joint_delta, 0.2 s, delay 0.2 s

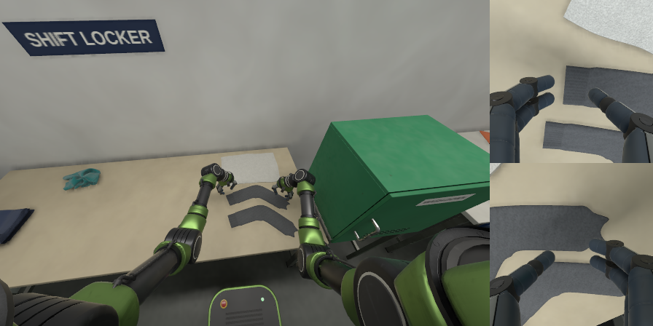R joints 13 14 82 39 -80 109, 591 -262 893, 4 2 -100, -54 -84 -4, 40, tips 0 -28 145, 12 28 146, -12 29 147. L joints -11 27 62 34 -67 112, 659 53 889, 7 4 -100, 34 -94 -1, 39, tips 0 29 145, 12 -28 147, -12 -28 147. Torso joints 727. Base. Head -5 48. Camera 114 -8 1731, 66 -6 -75, -9 -100 0

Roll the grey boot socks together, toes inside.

R505511436481536497501t500499500i500500501m500499500 L476535394540516459499t500500500i500500500m500500500 E501500
